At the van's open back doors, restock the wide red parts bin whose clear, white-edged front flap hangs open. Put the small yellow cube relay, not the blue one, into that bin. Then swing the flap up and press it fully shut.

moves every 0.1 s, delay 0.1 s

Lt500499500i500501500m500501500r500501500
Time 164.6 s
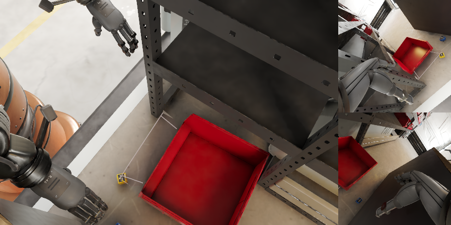C565 R456642275500600500581500442081t513490603i518589604m503590605r489590602e369556292 L463646365499600500419500558081t513510603i518411604m503411605r489410602e403543411

R494502505 L498503494501503499500t500489501i500512501m500512500r500512500
R486506512 L496510485502507497500i500514501
R476511520 L493517475504511496500t500486501i500513501m500512500r500512500
R467516528 L491522468505514495500t500494500i500502500m500503500r500506500
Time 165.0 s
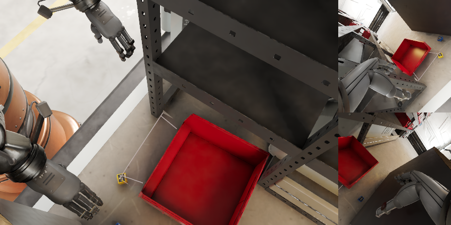C565 R452643278500600500581500442081t513490603i518589604m503590605r489590602e368554294 L462649361502600502423500564066t513501604i518423605m503421605r489420602e405544411

R462518531 L490524463506516494500t500487500i500506500m500504500r500506500
R460520532e495489547 L489525463506516494500t500495500i500503500m500505500r500505500
R462520526500500501500e495493534 L490522467505515494500r500504500
R467520517500498501500e496496504 L492518472504512495500t500498500i500501500m500501500
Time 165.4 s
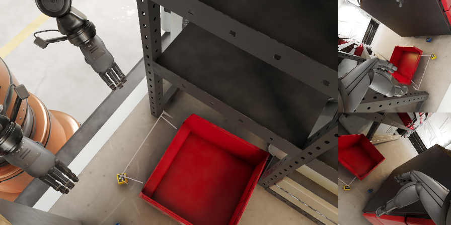C565 R437652291500600499582499442081t513490603i518589604m503590605r489590602e366548312 L458660346512599509440500580051t513491605i518429606m503426605r490427602e417551405

R471520512501497500500e497498481 L493516476503510496500t501482497i500509499m500504499
R470523509500494499500e499503465 L493518473504511496500t500495500i500502500m500502500
R465530507499488499500e502511446 L491521469505514495500t500504500i500499500
R462535503500484498500e503522434 L490524465505516494500i500496500
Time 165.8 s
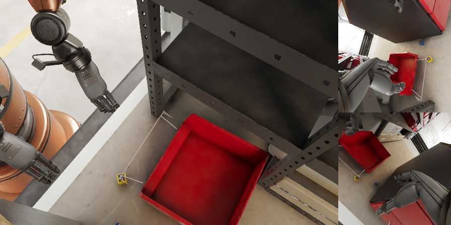C565 R423661296501600498586499449081t513490603i518589604m503590605r489590602e365547307 L455668334520597512455499589038t513482604i518433605m504430605r490429602e425558397

R462538500500483497500e504533431 L489525462505516494500
R466534500500484497500e502536440 L491522467505515495500
R475524500500488498500e499530456 L493516476504511496500
R482517500500492499500e496525466 L494512483503508497500t500501500
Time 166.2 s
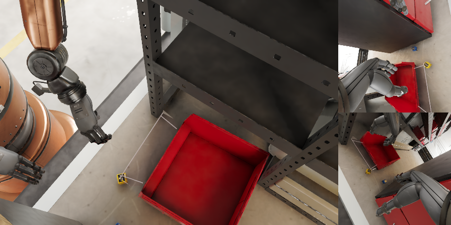C565 R407677296505600499596495471081t513490603i518589604m503590605r489590602e366562276 L451678319531594513477494597048t513491604i518430605m503430605r490429602e433569381

R484516500500493500500e490529460 L495510485502507497500
R484516499500493499500e477544443 L495511484502507497500
R485516499500493499500e462561432 L494515478503510496500
R485514499501494499500e447576434 L492519471505513495500
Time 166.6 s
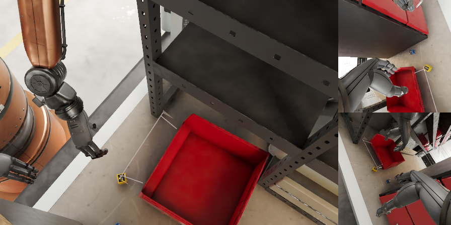C565 R401684296506600498598494481081t513490603i518589604m503590605r489590602e357581253 L449684311538592512489491599049t513491605i518430605m503430605r490429602e435574373

R490509498500496499500e455558455 L492518472505512496500
R496503498500499499500e477529482 L493514479503509497500
L496508490501506498500
L499503497
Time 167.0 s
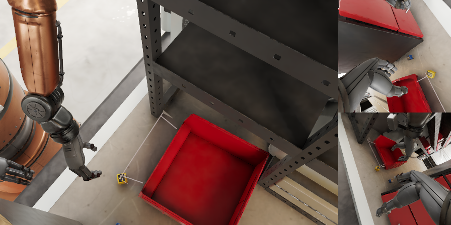C565 R398686296507600499599493484081t513490603i518589604m503590605r489590602e345596242 L447690302543589512502486599049t513491605i518430605m503430605r490429602e435579363

L500500499
hold
hold
R500502500 L500502501
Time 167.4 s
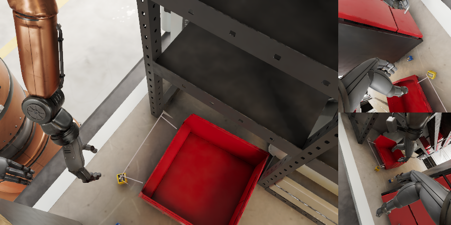C565 R398686296507600499598493484081t513490603i518589604m503590605r489590602e345596242 L446690302544589511503486599049t513491605i518430605m503430605r490429602e435580362

R500508500e500508500 L500508500e501509501
R500516500e500516500 L500515500e500517500
R500522500e500522500 L500522500e500522500
R500526500e500526500 L500526500e501526499
